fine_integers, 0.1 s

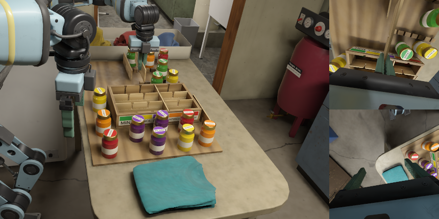R 379 -324 1039, 0 0 -100, 0 100 0, 110. L 528 223 905, 0 0 -100, 97 24 0, 3. Base. Camera 505 -909 1470, 10 83 -55, 99 -3 13
37895,-32384,103917,-3,31416,-13,11000,52847,22272,90506,19348,24695,14,336,0,0,0

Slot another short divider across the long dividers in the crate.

37904,-32366,103967,-5,31407,-1,11000,53942,16997,90893,19237,24766,-21,0,-8,10,2
